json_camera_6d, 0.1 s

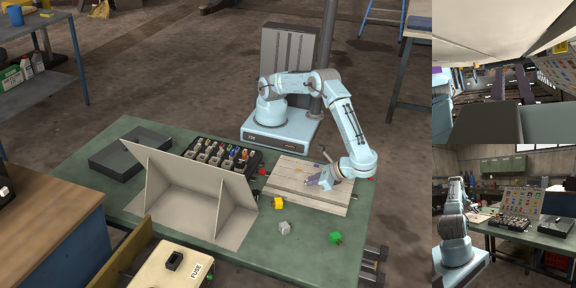R 335 123 1420, -72 33 61, -40 52 -75, 18. Base. Camera 941, -1 -83 -56
{"arm": {"position": [0.335, 0.123, 1.420], "rotation": [0.567, 0.789, 0.237, -0.404, 0.517, -0.755], "gripper": 0.018}, "base": [0.000, 0.000, 0.000]}

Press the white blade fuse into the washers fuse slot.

{"arm": {"position": [0.316, 0.101, 1.421], "rotation": [0.668, 0.730, 0.144, -0.403, 0.518, -0.755], "gripper": 0.000}, "base": [0.000, 0.000, 0.000]}
